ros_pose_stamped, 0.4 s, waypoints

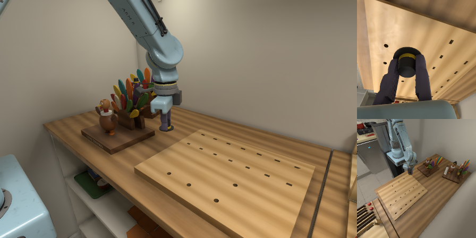R 517 -102 137, 0 -1 -100, 87 50 0, 25. Base. Camera 145 -482 363, 69 62 -38, 66 -75 -1
pose: {position: {x: 0.5175, y: -0.1017, z: 0.1371}, orientation: {x: 0.502, y: 0.865, z: -0.001, w: 0.004}}
gripper: {position: 0.0251}
base: {forward: 0.0000, left: 0.0000, turn_left: 0.000}

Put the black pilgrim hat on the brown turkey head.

pose: {position: {x: 0.5048, y: 0.0388, z: 0.1744}, orientation: {x: 0.501, y: 0.865, z: -0.001, w: 0.002}}
gripper: {position: 0.0013}
base: {forward: 0.0000, left: -0.0001, turn_left: 0.000}
